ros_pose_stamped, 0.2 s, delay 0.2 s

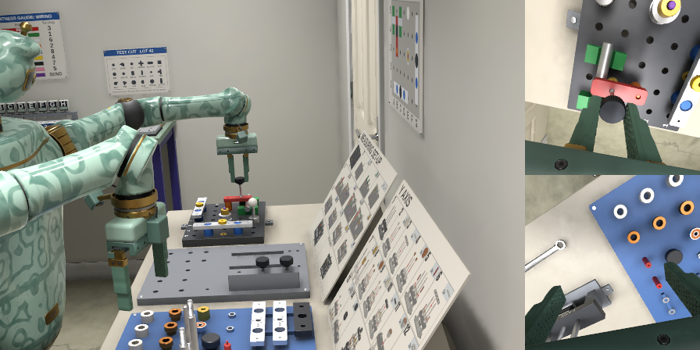R 447 -238 167, -1 0 -100, 17 99 0, 110. L 451 601 99, 0 0 -100, -99 -13 0, 26. Base. Camera 785 -1147 599, -15 95 -27, 99 14 -6
right_pose: {position: {x: 0.4474, y: -0.2384, z: 0.1674}, orientation: {x: -0.086, y: -0.996, z: -0.001, w: 0.003}}
right_gripper: {position: 0.1100}
left_pose: {position: {x: 0.4507, y: 0.6013, z: 0.0992}, orientation: {x: -0.750, y: 0.661, z: -0.002, w: 0.000}}
left_gripper: {position: 0.0263}
base: {forward: 0.0000, left: 0.0000, turn_left: 0.000}

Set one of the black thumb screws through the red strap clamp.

right_pose: {position: {x: 0.4474, y: -0.2385, z: 0.1673}, orientation: {x: -0.086, y: -0.996, z: -0.001, w: 0.003}}
left_pose: {position: {x: 0.4512, y: 0.6014, z: 0.0887}, orientation: {x: -0.750, y: 0.661, z: -0.001, w: -0.004}}
left_gripper: {position: 0.0000}
